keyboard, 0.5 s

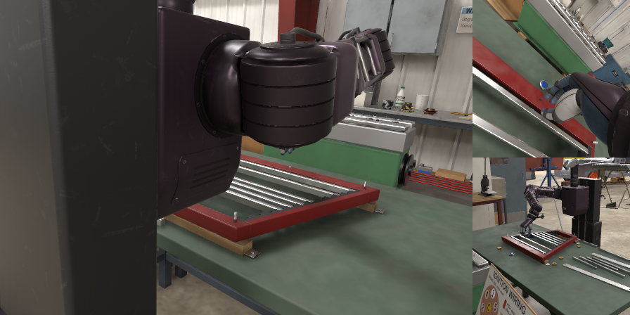R 157 221 911, 0 100 0, 61 0 79, 16, tips 12 25 104, 20 54 105, 5 53 105, -8 34 55, -18 33 50. Base. Camera 335, 2 27 96, 100 -7 0

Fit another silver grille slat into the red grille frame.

> a1 B -25 60 2.4
